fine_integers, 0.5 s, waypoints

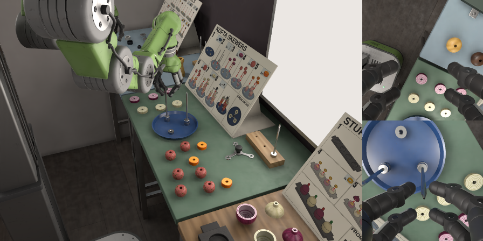R 414 214 133, -1 1 -100, -75 66 1, 15, tips 18 -15 147, 18 15 147, -18 15 147, -18 -15 147. L 288 517 241, 0 0 -100, 93 36 0, 56, tips 18 36 146, 18 -36 146, -18 -35 146, -18 36 146. Base. Camera 11 -794 795, 33 73 -59, 91 -42 -1
41369,21385,13288,12919,-28586,-201,1454,1831,-1506,14652,1842,1547,14674,-1842,1509,14655,-1842,-1538,14696,28762,51674,24059,17713,25922,58,5623,1804,3630,14645,1842,-3593,14644,-1842,-3537,14648,-1842,3581,14644,0,0,0

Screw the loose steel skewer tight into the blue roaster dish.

41261,21494,13409,12936,-28613,85,0,1831,-1096,14667,1842,452,14688,-1842,503,14663,-1842,-427,14709,28774,51692,24048,17712,25921,55,5614,1803,3637,14642,1842,-3578,14612,-1842,-3645,14651,-1842,3637,14641,12,-12,-1
